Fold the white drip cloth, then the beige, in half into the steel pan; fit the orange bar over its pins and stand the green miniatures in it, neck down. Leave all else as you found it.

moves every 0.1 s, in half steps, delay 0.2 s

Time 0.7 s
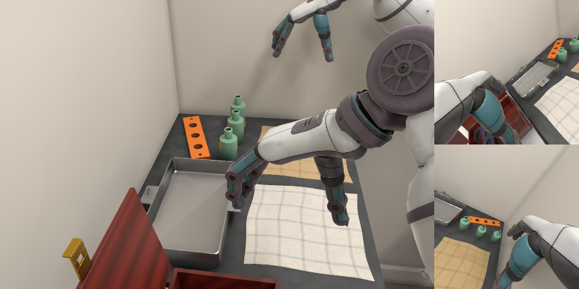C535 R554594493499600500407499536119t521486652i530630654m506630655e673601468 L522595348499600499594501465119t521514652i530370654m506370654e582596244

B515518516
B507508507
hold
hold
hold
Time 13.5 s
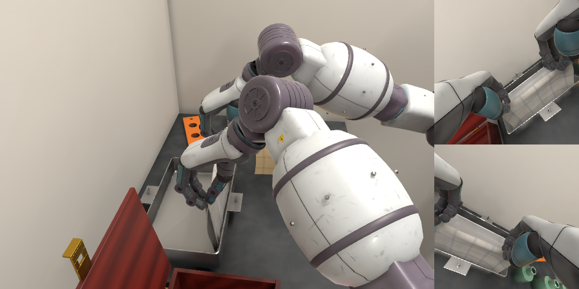C535 R499627430501600500404501527000t522559650i530574654m505570653e630612430 L494626384501600500596499473000t523437650i530419653m506425653e571605279

R444552508 L444554508
R445550510 L446550508
R447548510 L446550506e491488519
R449546509 L448548507e489486521
R461536508 L460536504
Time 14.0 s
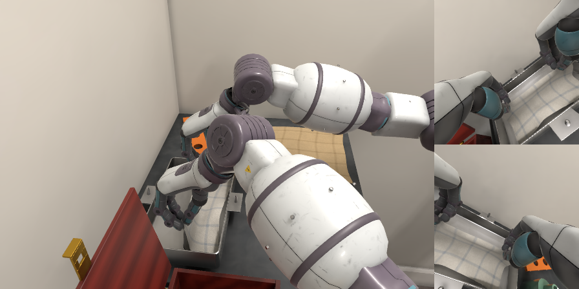C535 R485641433501600499404502527000t522559650i530574654m505570653e621608425 L480640386501600499596499473000t523437650i530419653m506425653e569603285

R474524505 L476526502
R490512501 L489512499
R498502501
hold
L500500500
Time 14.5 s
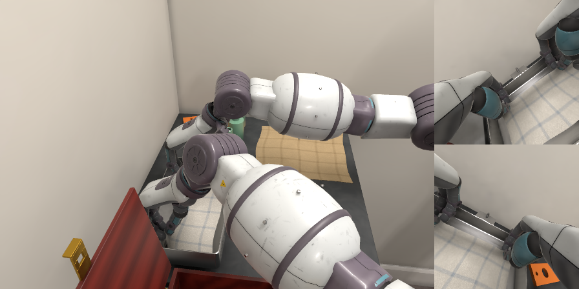C535 R478648434501600499404501527000t522559650i530574654m505570653e616605423 L472647387501600500596499473000t523437650i530419653m506425653e568601288

Rt502512495
Rt501505498i499491497m501499500 Lt500496497i499508498m500503499
Rt500490502i500498499m500504501 Lt499513501i500505500m500499500
Rt499481503i500504500m500508501 Lt498524503i500503501m500497501
Rt499481503i500505501m500508501 Lt498524503m500496501
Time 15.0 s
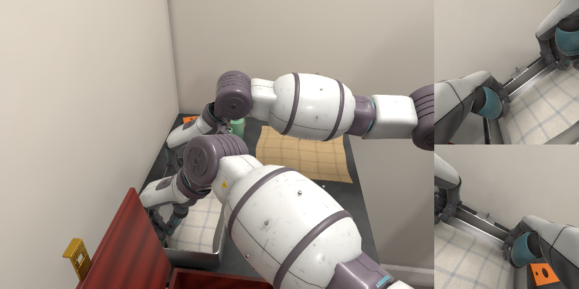C535 R478648434500600500404500527000t522558650i530574654m506570653e616606423 L472647387501600500596499473000t523438650i530420653m506426653e568601288

Ri500505501 Lt499515502m500497501
Rt500495500m500501500 Lt500505501
hold
R500496500 L500496500
R500480500 L500480500
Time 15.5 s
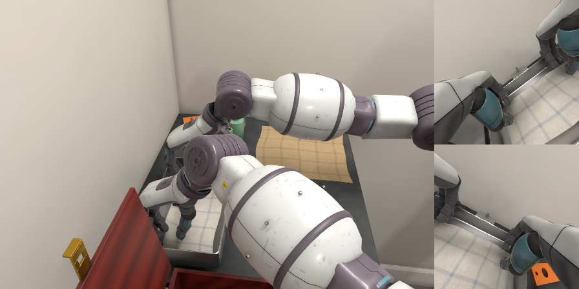C535 R478648434500600500404500527020t521537653i530578654m506578654e616606423 L472647387500600500596499473021t521463653i530422654m506422654e568601288

R498460501 L500460500
R501444502 L501444502
R509436502t500497500i500503500m500503500 L509438502t500501499i500498500m500499500
R534434503t500494500i500506500m500506500e517500526 L533436506t500505499i500495500m500495500
R558436507t500491500i500509500m500509500 L558434509t500508500i500492500m500492500
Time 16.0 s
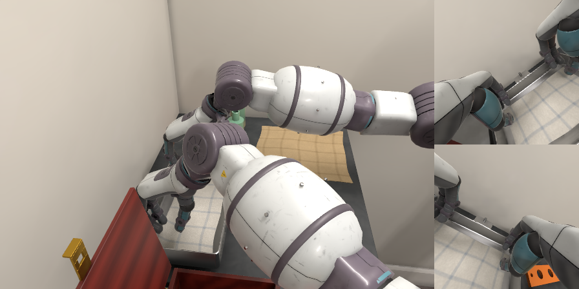C535 R478639434500600500404500527021t521537653i530578654m506578654e616604425 L472638387500600500596500473021t521463654i530422654m506422654e566599287

R580440512t500490500i500511500m500510500 L580438512t500510500i500490500m500490500e507510486
R589444518t500490500i500510500m500510500 L589444518t500511500i500489500m500489500e508512492
R593454529 L593456531e512514507
R592468542 L592468544e515514525
R591484555 L591484557e518514537
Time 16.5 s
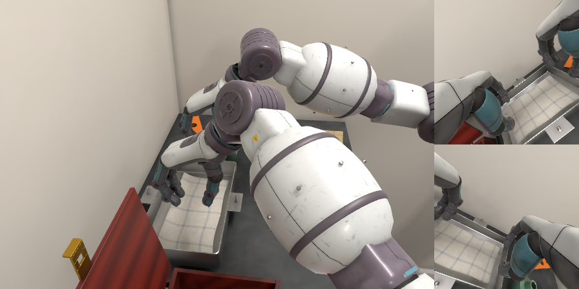C535 R493624436499600500404499527045t521525653i530591654m506591654e626608433 L488623389500600500596501473043t521473653i530410654m506410654e567601284

R589496563 L588494566e519514547
R586502568 L589500570e520514553
R586502568 L587500570e523512554
R586502568 L584502569e525510555
R584504569 L584504569e525510557
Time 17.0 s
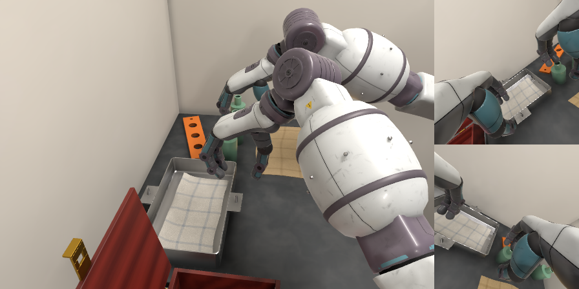C535 R517619450500600500404499527052t521522653i530594654m506594654e646612444 L511619403500600501596500473051t521478653i530406654m506406654e572605293

R583514571499504498500 L580512570498502499500e527510555
R579520572499506498500 L577520573498506501500e526510553
R573530574498508499500 L569528573500508500500e527508549
R569540573498510499500 L563540574500510500500e512496538
R563548572500512500500 L557546574500512500500e494482531
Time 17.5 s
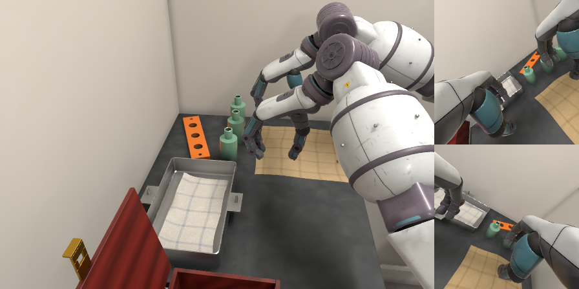C535 R539621468500600500404500529052t521522653i530594654m506594654e668613453 L533620421500600500596500472051t521478653i530406654m506406654e579608307

R561550573502514499500 L550548572502514499500e476468525
R557552568501512498500 L546552566501512498500e469462523
R549544561500512500500 L541542560502510499500e467458525
R535532545500508500500 L530530544502508499500e478466518
R523522525500506500500 L519520524501506498500e486480510
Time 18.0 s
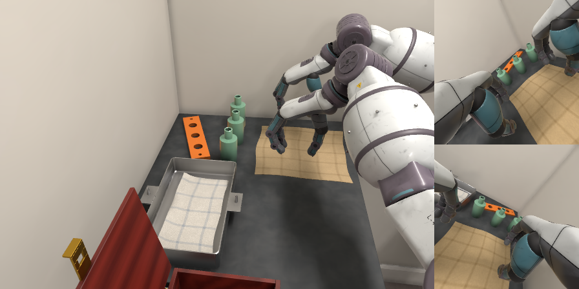C535 R557634488500600499408501540052t521522653i530594654m506594654e688613455 L549633442500600499592500461051t521478653i530406654m506406654e576600318

R509506510 L506508509e492490502
hold
hold
hold
R500520500 L500520500e490494494
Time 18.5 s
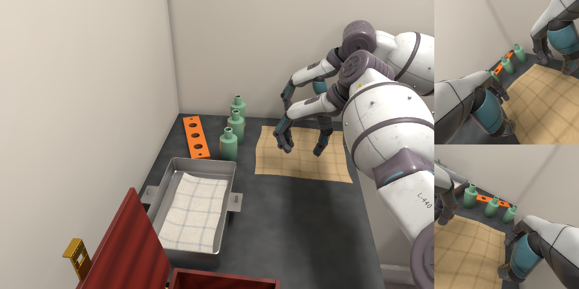C535 R561638493500600499410500543052t521522653i530594654m506594654e691613454 L553637446500600500591500458051t521478653i530406654m506406654e574597319

R498540499502500499500 L501538498501502502500e483488490
R497552497 L499550496e491496488
R495544497 L499546496e502506491
R499538498 L501540498
R502532499 L502532499
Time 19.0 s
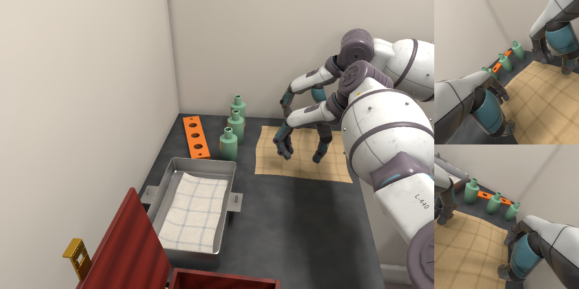C535 R561645493500600500410500543052t521522653i530594654m506594654e691615452 L553644446499600500590501457051t521478653i530406654m506406654e572596318

R500526500 L500526500
R500524500 L500524500
R500516500 L500516500
hold
hold
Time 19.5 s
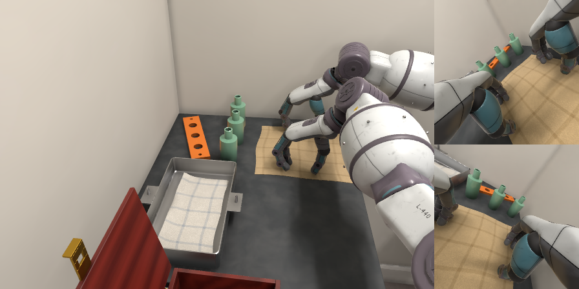C535 R560653493500600500410500543052t521522653i530594654m506594654e692617450 L553652446500600500590500457051t521478653i530406654m506406654e574599317

Rm500501501 L500508500m500500501
L500512500t500501501
Rt501500501
hold
hold
R500508500500502500500 L500510500t501502500
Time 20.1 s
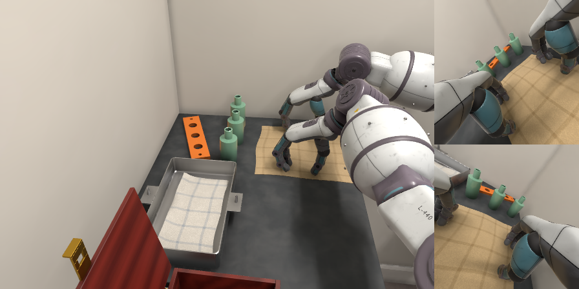C535 R561653493499600501410499543052t521522653i530594654m506594654e692617450 L553652446499600500590501457051t521477653i530406654m506406654e575599317

Rm500500501 L500506500
R500506500t501499500 Lm500500501
Rt501502500i500499500m500498500 Lt500499500i500501500m500501500
Rt501505500i500495500m500495500 L500506500502500499500t500495500i500504500m500505500
Rm500495500
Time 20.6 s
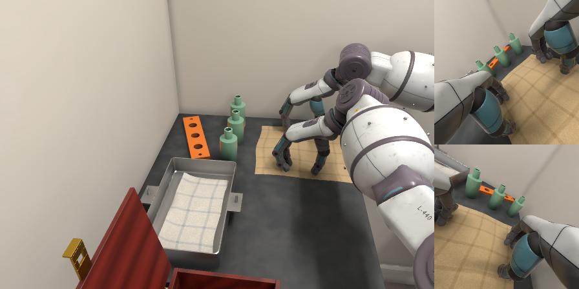C535 R561652493499600501410499544051t521522653i530594654m506594655e692617449 L553652446499600500590501457052t521478653i530406654m506406654e574599317

Rt500505500i500496500m500495500 L498506501500500500500i500504500m500505500
Rt500506499i500496500m500494499 Lt500495500i500504500m500500499
Ri500496500 Li500504500m500499500
Rt500506500i500496500m500495500 Lt500494500i500504500
Ri500496500m500496500 Lt501493499i500504500
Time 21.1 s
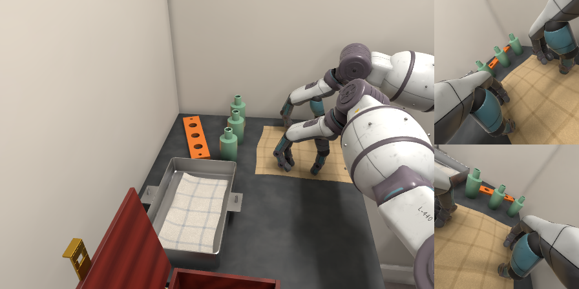C535 R561653492500600501410499544041t521526653i530587654m506588654e692617449 L553652446499600501590501457045t521476654i530413654m506408654e575599317

Rt500505500i500495500m500495500 Li500504500
Rt500507499i500496500m500495500 Lt501493499i500504500
Rt501507499i500495500m500495500 Li500504500
Ri500495500m500495500 Lt500496500i500504500
Rt500506500i500495500m500495500 Li500504500
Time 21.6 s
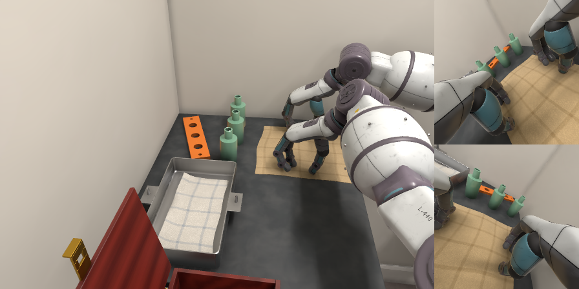C535 R561652492500600501410500544032t521529654i530581655m506582655e692617449 L553652446499600501590501457038t521471653i530418654m506408654e575599317

Ri500494500m500495500 Lt500495500i500504500
Rt500504500i500494500m500495500 Lt500494500i500504500
Rt500505500i500498499m500494500 Li500504500
Rt500506500m500494500 Lt500493499i500505500
Rt500506500m500494500 Lt500492499i500505500
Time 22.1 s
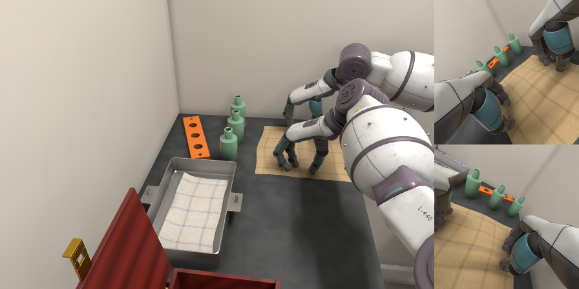C535 R560652493499600501410499544019t521536653i530577656m506575655e692617449 L553652446500600501590501457034t521470654i530424654m506408654e575599317

Rt500507499m500493499 Li500505500
Rt500504499m500498499 Lt500494500i500506500
Rt501514496i500492498m500495498 Lt500495500i500506500
Rt502525491i499485495m501493496 Lt500495500i500507500
Rt504531488i499481493m501490495 Lt500494500i500502499
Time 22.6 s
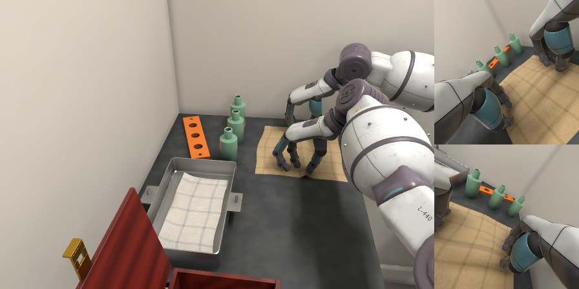C535 R561652492499600501410499544013t521539654i530576654m506569655e692617449 L553652446499600501590501457024t521464654i530430655m506408655e575599317

Rt503522491 Lt500494500i500500499
R501508502 Lt500498499i500503499m500501500
Ri500487495 Lt501487496i500510496m500505499
Rt503518492i500486495m500494497 Lt502477492i499516493m500509498
Rm500493497 Lt503470488i499518491m500512497
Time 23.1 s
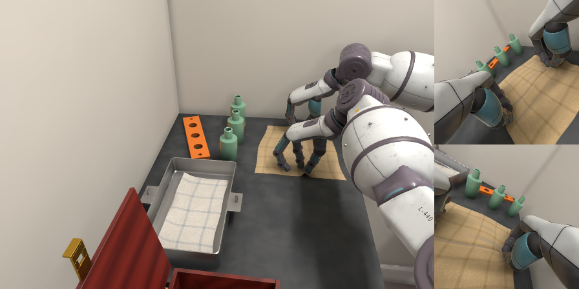C535 R561652492499600501410499544000t522555650i529569652m506564652e692617449 L553652446499600501590501457015t522459654i530439654m506408655e575599317

Lm500508498
Rt503518492i499486494
Lt505474490m500502500
Rt503518492m501494498
Ri500485494 Lt505474490
Lt505473489m500502499
